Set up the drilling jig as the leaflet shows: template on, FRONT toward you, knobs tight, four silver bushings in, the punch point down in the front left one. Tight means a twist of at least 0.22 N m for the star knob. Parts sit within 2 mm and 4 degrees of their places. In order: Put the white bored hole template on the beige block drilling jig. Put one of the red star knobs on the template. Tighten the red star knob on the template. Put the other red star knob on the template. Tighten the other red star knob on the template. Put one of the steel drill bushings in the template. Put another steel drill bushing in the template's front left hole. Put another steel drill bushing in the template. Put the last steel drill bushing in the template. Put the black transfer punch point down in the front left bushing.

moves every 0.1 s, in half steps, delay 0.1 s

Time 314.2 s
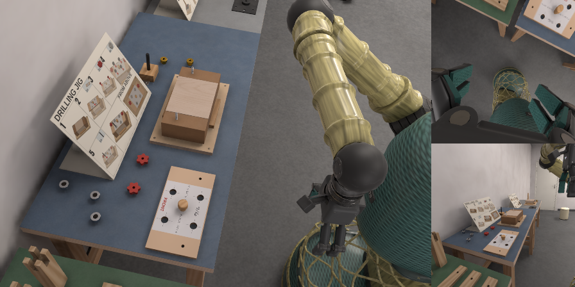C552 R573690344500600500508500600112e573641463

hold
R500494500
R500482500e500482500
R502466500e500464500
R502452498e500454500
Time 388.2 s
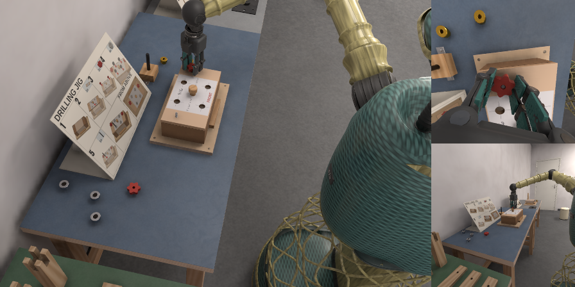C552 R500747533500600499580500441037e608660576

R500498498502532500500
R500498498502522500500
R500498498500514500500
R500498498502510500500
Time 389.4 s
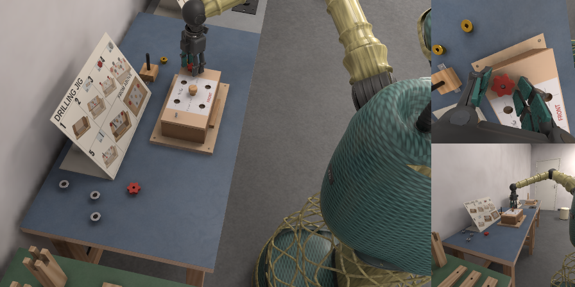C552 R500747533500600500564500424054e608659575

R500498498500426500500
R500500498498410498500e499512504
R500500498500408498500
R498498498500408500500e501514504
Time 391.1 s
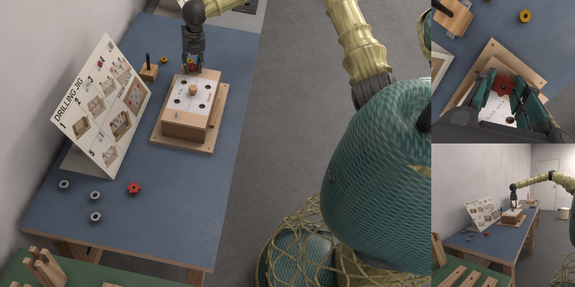C552 R500747533500600500599500516038e608663576

R500498500500532500500e498500500
R500498500500538500500
R500498500500532500500
R500498500500522500500
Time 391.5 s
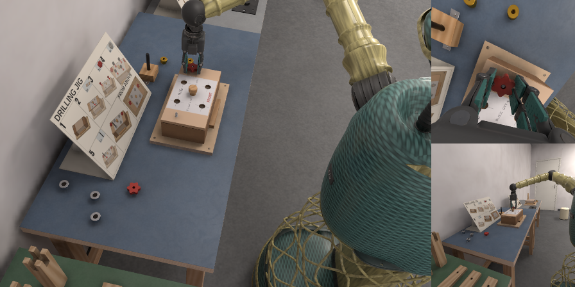C552 R500747533500600499600500492037e608662576

R500498500500516500500
R500498500500510500500
R500498500500506500500
hold
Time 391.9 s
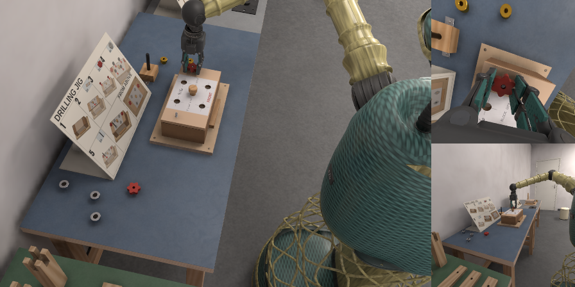C552 R499747533500600499599500483037e608662576

hold
R500498500500512500500
R500498500500522500500e500502500
R500498500500532500500
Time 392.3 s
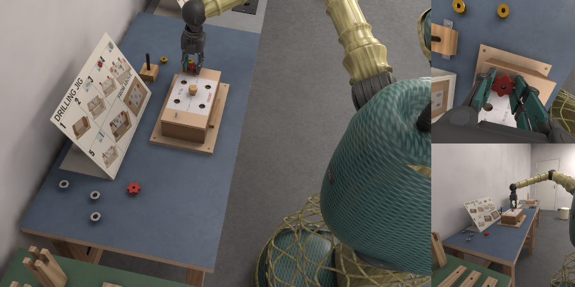C552 R499747533500600499597500477037e608661576

R500498500500538500500
R500498500500534500500
R500498500502526500500
R500498500502518500500
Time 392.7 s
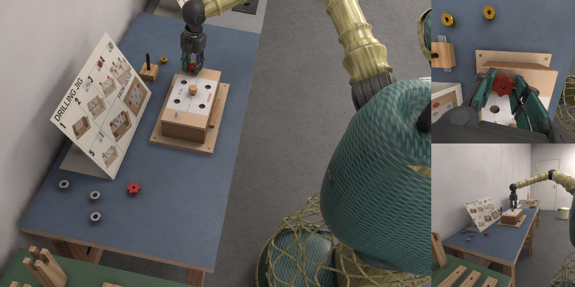C552 R499747533500600499590500456037e608661576

R500498500502512500500e502504502
hold
hold
hold
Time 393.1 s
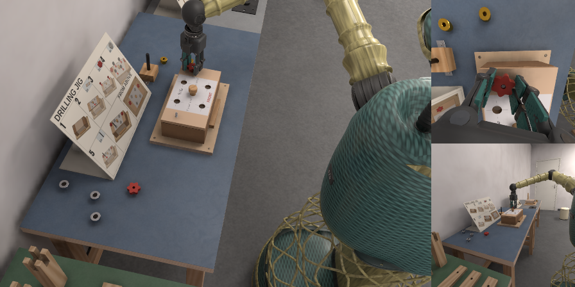C552 R499747533500600499587500451037e608661576

R500498498500504500520
hold
R500498498502502500500
hold
R500490498
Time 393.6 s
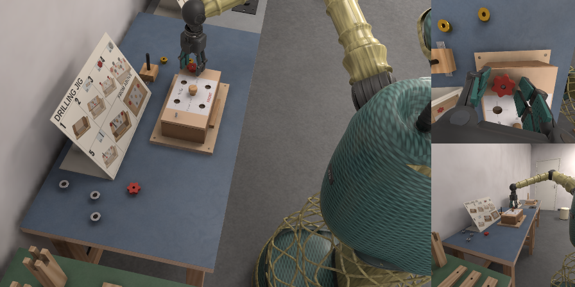C552 R500747533500600499586500450058e608661576

R500478500
R496456491500494500500
R492430474500482498500
R482424445500460498500e474464480
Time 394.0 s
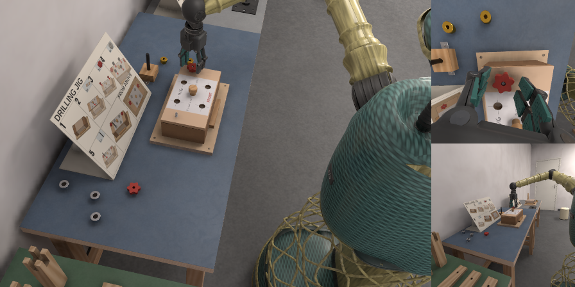C552 R499742532500600499587500451058e608659575

R470442413500436500500
R463472391500418500500
R460492385500412500500e420464453
R461504383498410500500e416480455
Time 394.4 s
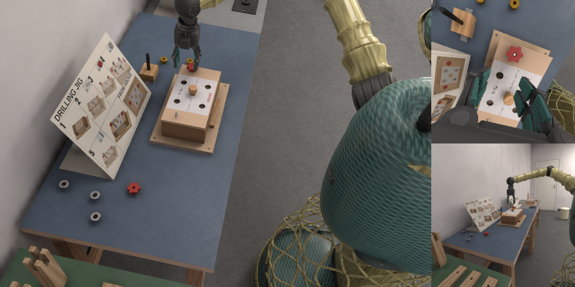C552 R493730516500600500600500493058e598650569

R461508383498410500500e413486450
R459510382498410500500e412488445
R459510380498410500500e412494443
R459510382498410500500e415498442
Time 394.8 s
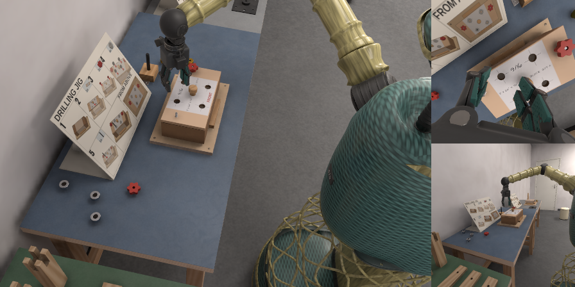C552 R484731491501600500582499557058e580646557

R460510385498410502500e417504440
R461510383498408502500e418508437
R459510382498410502500e419512433
R459510382498410502500e420516429
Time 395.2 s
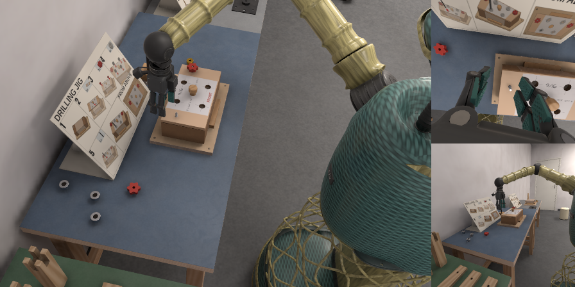C552 R475733466501600500528500596058e561645544

R459510382498410500500e422520425
R459510382500410500500e423524421
R459514382500410502500e428528420
R460526386498412502500e432534421
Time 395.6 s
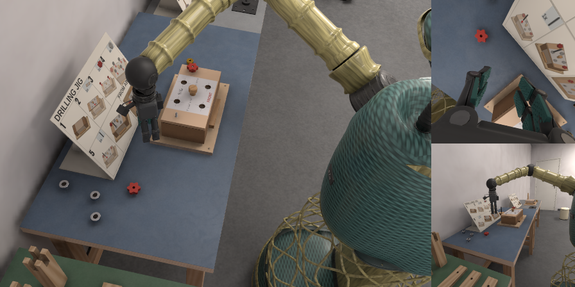C552 R466735441501600500462500592058e543649527

R462546395498418502500e435544424
R470568413498432502500e443552434
R479586438498452502500e456556451
R486586464500472502500e470550471
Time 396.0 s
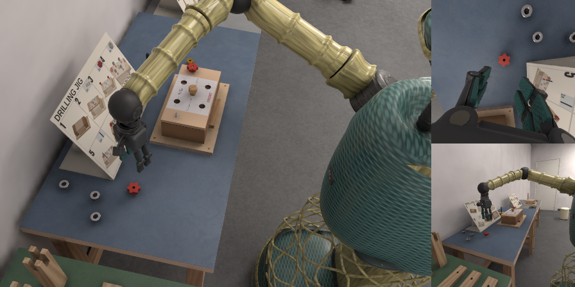C552 R458744419501600500416501555058e529658510

R493576484500486502500e481540485
R497558495e489530495
R500538500
R500518500
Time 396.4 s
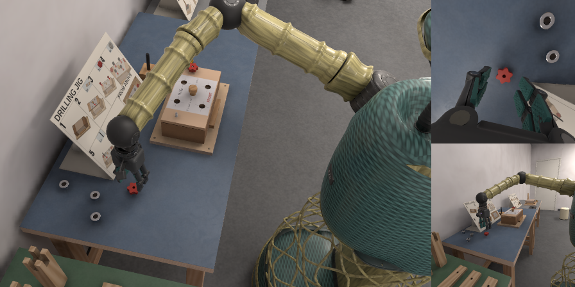C552 R456760413501600500409501542058e524667505

R502508500
hold
R500500500
hold
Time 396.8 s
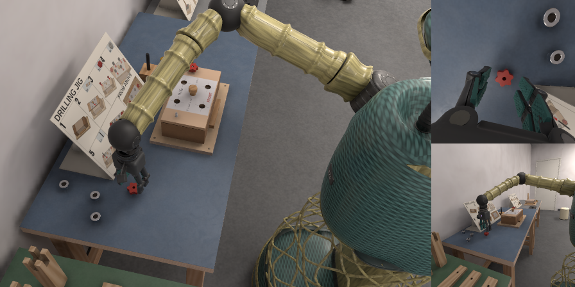C552 R456763413500600500409500542058e523668505

hold
R500512500
R498528502
R498540502
R500542500e494526501
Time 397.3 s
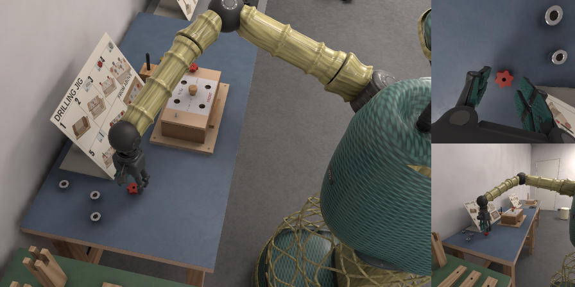C552 R456766414500600500409500542058e523669505

R502532500500500502500
R500520500
R500510498
hold
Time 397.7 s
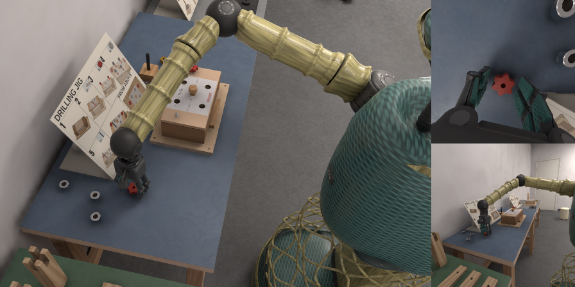C552 R456773414500600500409500543058e522673505

hold
hold
hold
R500500500500500500460
R500500500500500500460
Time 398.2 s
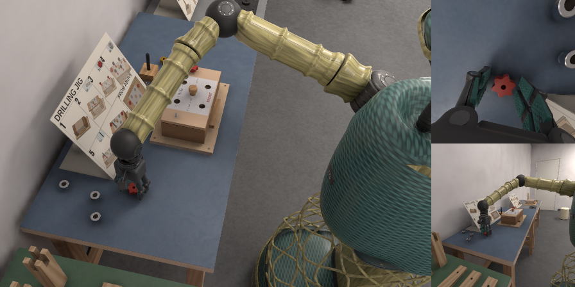C552 R456773414500600500409500543058e522673505

R500500500500500500460
R500498500500500500461
R502496500
R503484503500496500500
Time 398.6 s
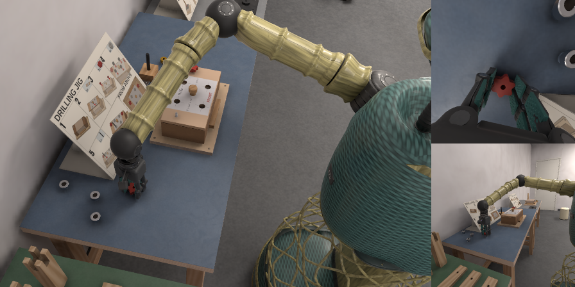C552 R456773414500600500409500543038e522673505

R506468510500486500500
R517450535500458500500e523482542
R530440558500428498500e537494574
R539442574500410498500e545506590
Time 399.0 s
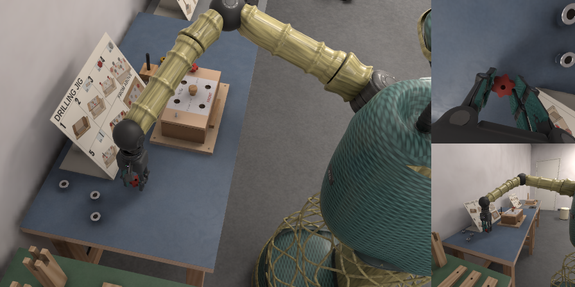C552 R459765419499600500402499521038e525670509

R540450579500402498500e550500587
R542454579500400498500e553500584
R542454577500402498500e554496578
R540456579500402498500e556496572
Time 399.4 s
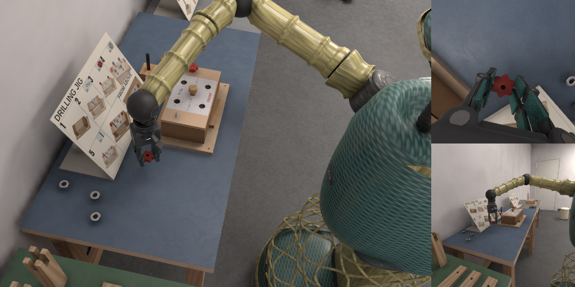C552 R468754435500600499413499451038e535670528

R538456576500404498500e556498568
R539458574500406498500e559500566
R540458577500404498500e561502565
R540458577500404498500e560508561
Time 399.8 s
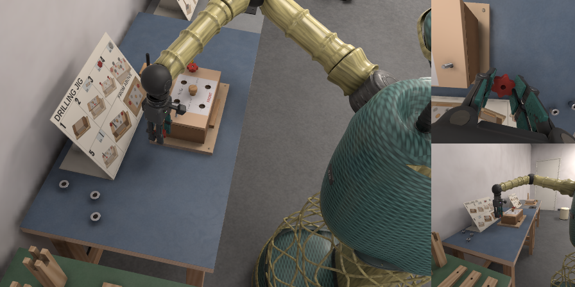C552 R476745452500600499467499406038e548670543

R539462574500406498500e563508559
R537466572500408498500e562508555
R533478563500420498500e555512547
R527494551500436498500e543516536
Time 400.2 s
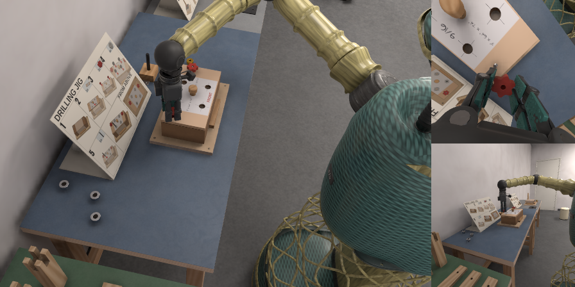C552 R485737468501600499535499406038e562672556

R515510532500460498500
R505516513500482500500
R502512500
hold
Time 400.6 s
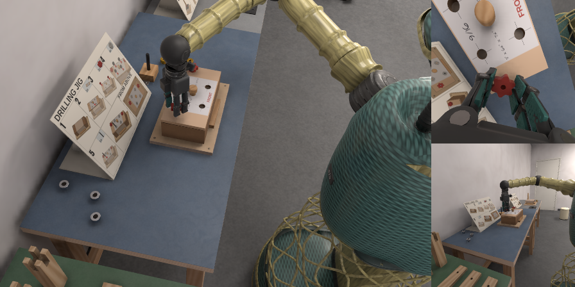C552 R488739474501600499557499418038e568675562

R500500498
hold
hold
hold
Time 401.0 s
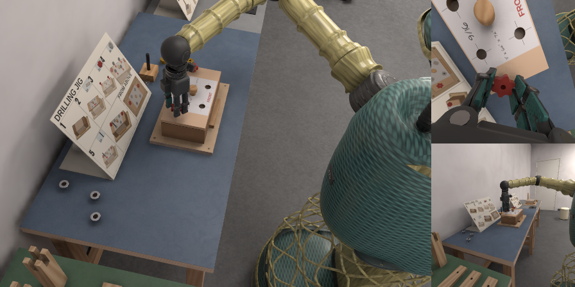C552 R488740474501600499557499418038e568675562

R500502498502498500500
R500506498
R500510498
R500512500
R500510500
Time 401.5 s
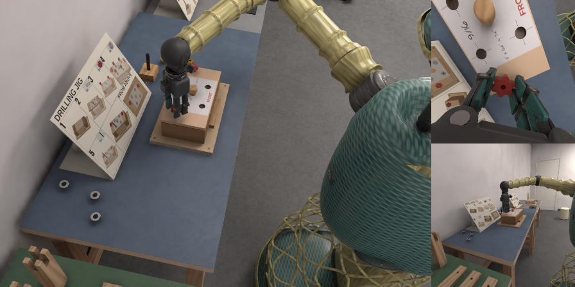C552 R488741474501600500558499418038e568675561

R500508498
hold
hold
hold
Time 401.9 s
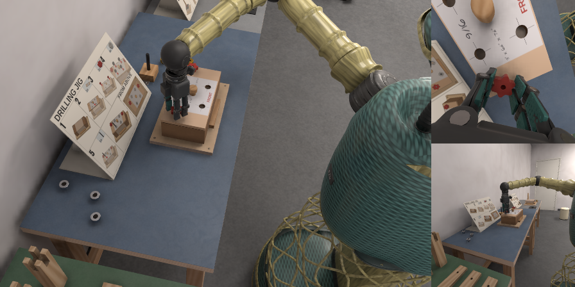C552 R488743474501600500558499418038e568675561

R500508500
R500516500
R500516500
R500510498
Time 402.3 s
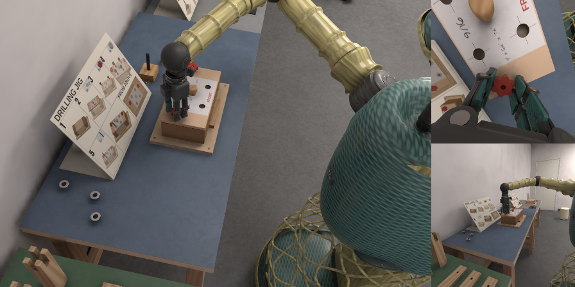C552 R488745474501600500558499418038e568676562

hold
hold
R502502498502544500500e500502500
R502502498502588500500
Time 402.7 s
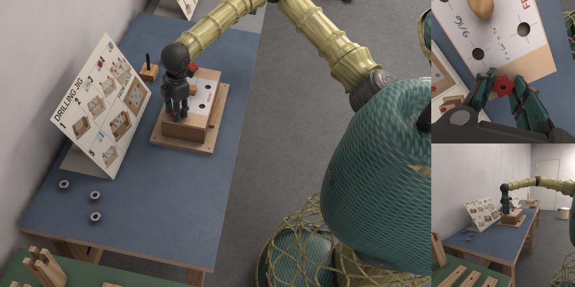C552 R488746474501600499554499416037e568676562

R500502498502604500500e498494498
R500502498502606500500
R500502498502604500500e498494498
R500502498502602500500
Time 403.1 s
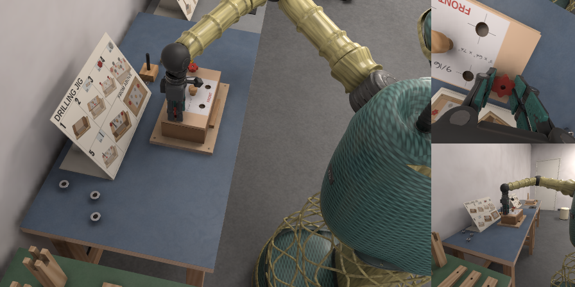C552 R488746474500600499481499402037e568675561

R500502498502600500500
R500502498502600500500e498494498
R500502498502600500500
R500502498500600500500
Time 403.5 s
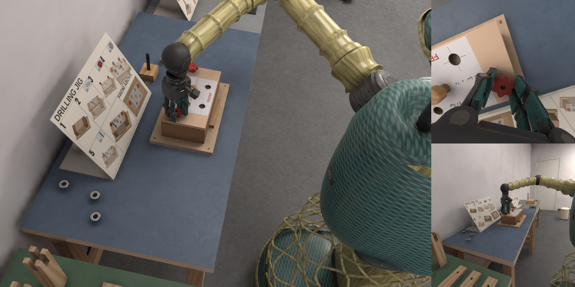C552 R488746473500600499419499442037e568673561

R500502498500600500500e499490496
R500502498500600498500
R500502498500600500500e500490498
R500502500500600500500e500492498
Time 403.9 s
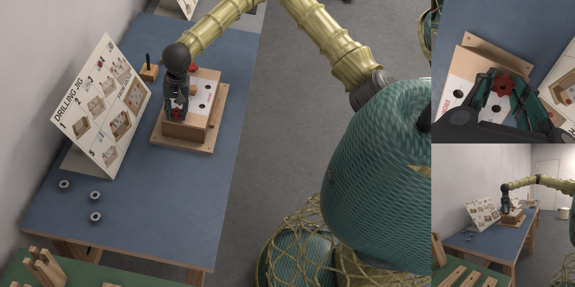C552 R488746473499600499401499513037e568671561

R500502500500600500500
R500502500500602500500e499490496
R500502500500604500500
R500502500500604500500e497492495
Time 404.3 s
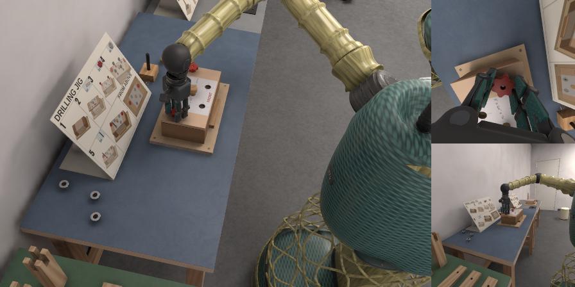C552 R487746473499600500437500578037e568668560

R500502500500606500500
R500502500500604500500e499490496
R500502500500604500500
R500502500500606500500e499490496
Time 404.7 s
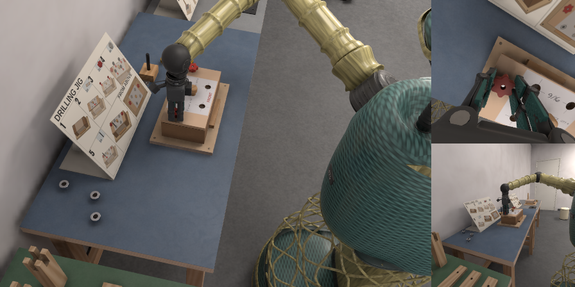C552 R487746473500600500511500599037e568666559

R500502500500606500500
R500500500500604500500e501488496
R500500500500604500500
R502500500500606500500e501488496
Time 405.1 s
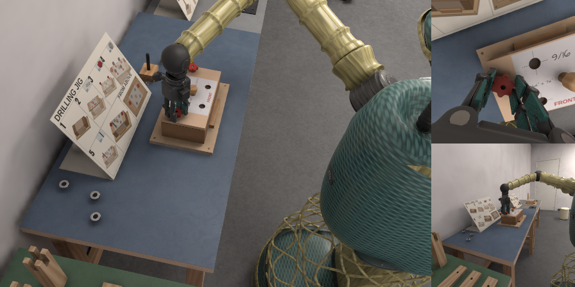C552 R487746473500600500578500562037e568663558

R502500500502606500500
R502500500500604500500e501488496
R502500500500604500500
R502500500502594500500e499486494
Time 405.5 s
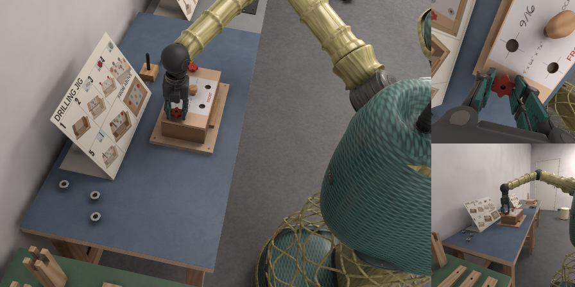C552 R488746473501600500599499488037e568659557

R502500500502556500500
hold
hold
R502500500500500500516
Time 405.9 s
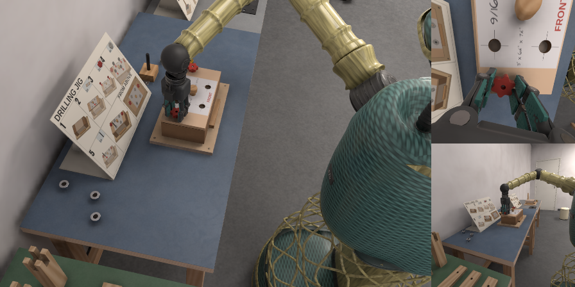C552 R488746473501600500589499455037e568657556

hold
hold
hold
hold
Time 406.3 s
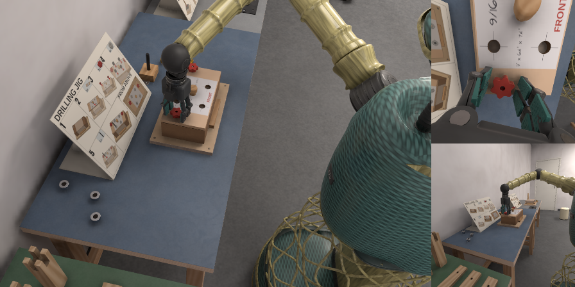C552 R488746474501600500589499454054e569658556

R498498498502472500500
R498500498502430500500e497512503
R500500498500404500500
R500500500500396500500e502518509
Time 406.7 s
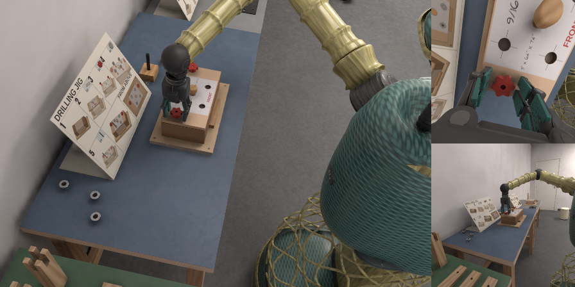C552 R488746473500600501599500487054e568658556

R500498500500394500500
R500500500500394498500e499518506
R498498498500394498500
R498500500500396500500e501516506
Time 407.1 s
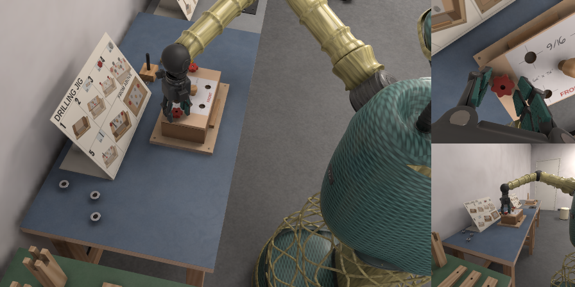C552 R487746474500600501579500562054e568662558

R500500500500400500500
R500500498500400500500e501516506
R501500496500400500500
R500500498500400500500e499516504
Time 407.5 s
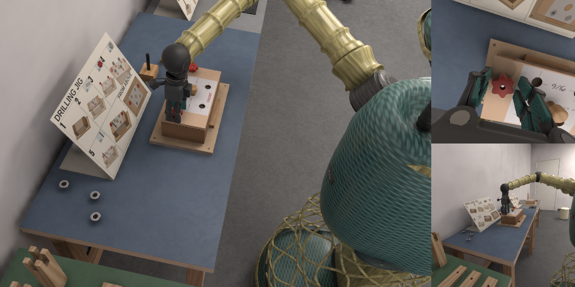C552 R487746474499600500514500599054e568665559

R500498500500398500500
R500500500502400500500e499514504
R500500498502400500500
R501500496500400498500e499514504
